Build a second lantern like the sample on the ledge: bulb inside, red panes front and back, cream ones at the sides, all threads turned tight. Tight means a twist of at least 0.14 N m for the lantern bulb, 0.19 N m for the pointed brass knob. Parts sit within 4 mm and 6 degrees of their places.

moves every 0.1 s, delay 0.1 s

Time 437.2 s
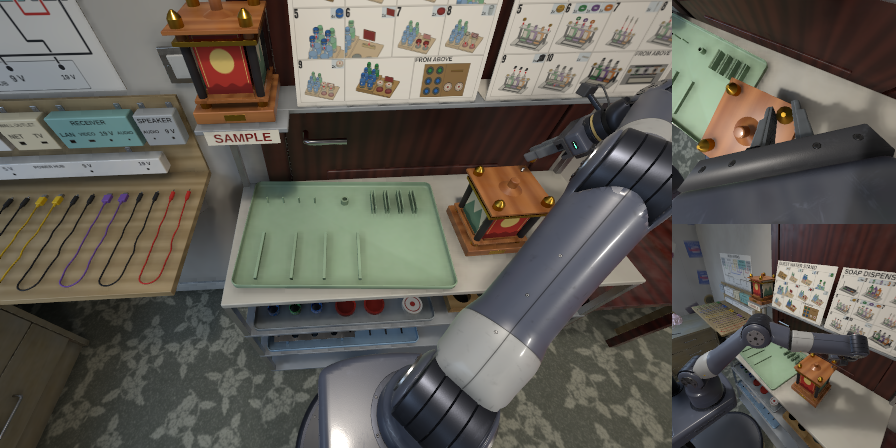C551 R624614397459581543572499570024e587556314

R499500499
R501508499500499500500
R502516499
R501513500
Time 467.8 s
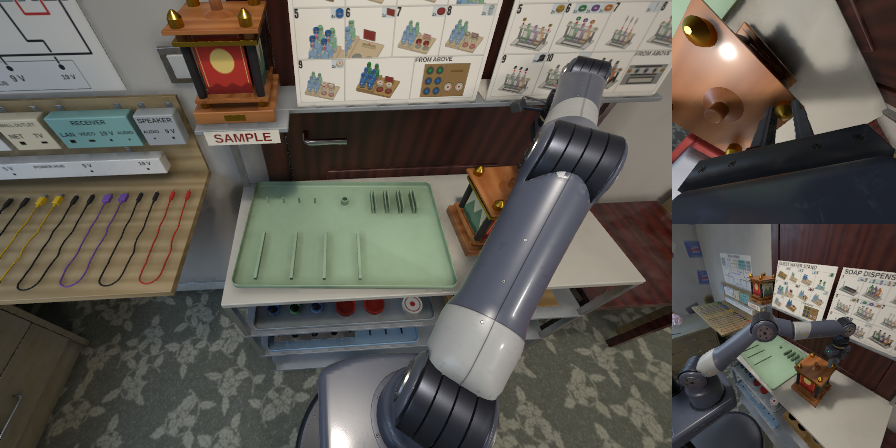C551 R625625396500600500555500584024e578561326

R499499500500553500500
R499499500501552500500
R499499500501553500500
R499499500500553500500
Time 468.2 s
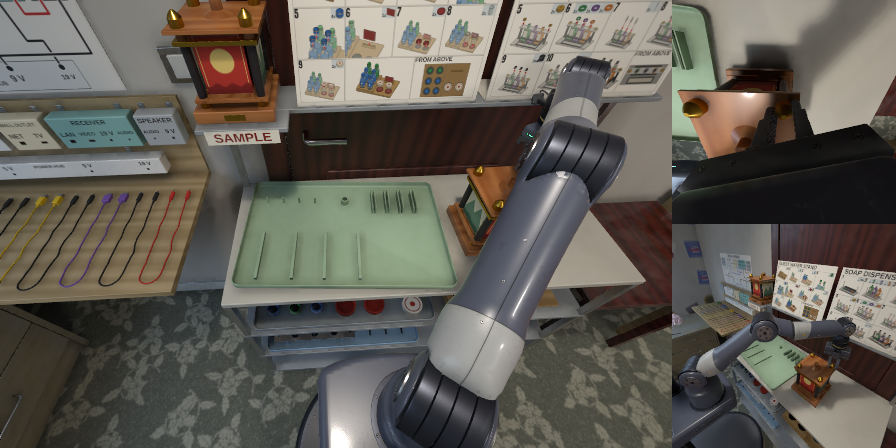C551 R625625396500600500598500520024e578561326

R499499500500553500500
R499499500501553500500
R500499500501553500500
R500499500501553500500
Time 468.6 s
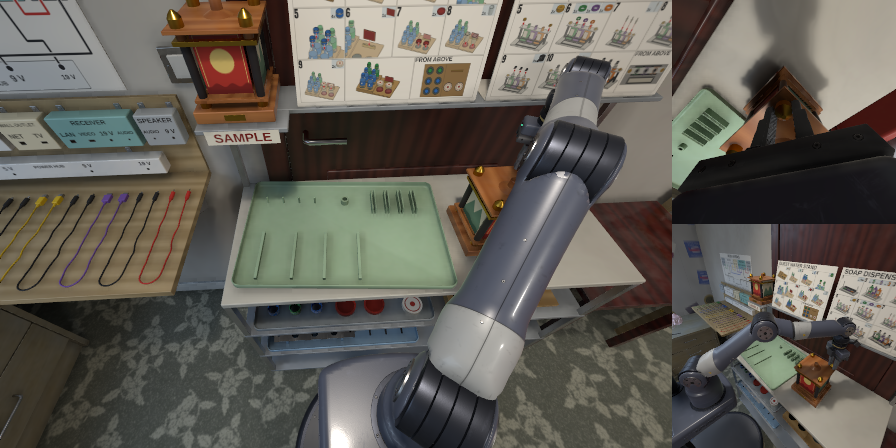C551 R625625396500600500583500444024e578561326

R500499500501553500500
R500499500501553500500
R500499500501553500500
R500499500501550500500
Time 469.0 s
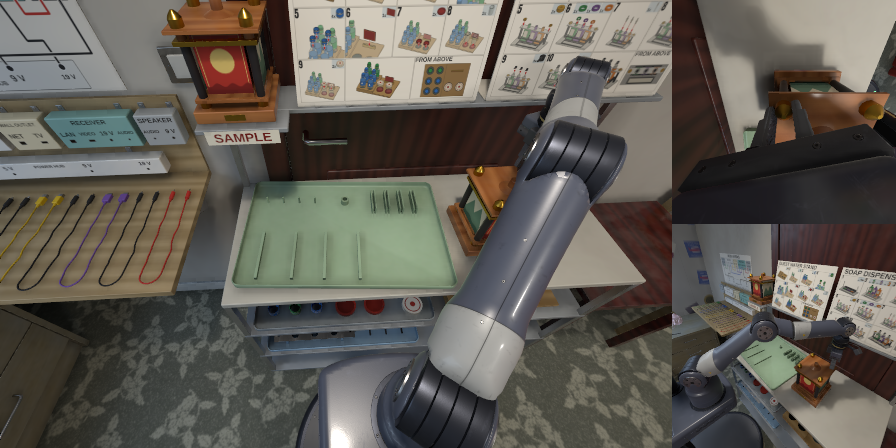C551 R625625396500600500518500402024e578561326

R500499500501531500500
hold
hold
R500499500500500500500
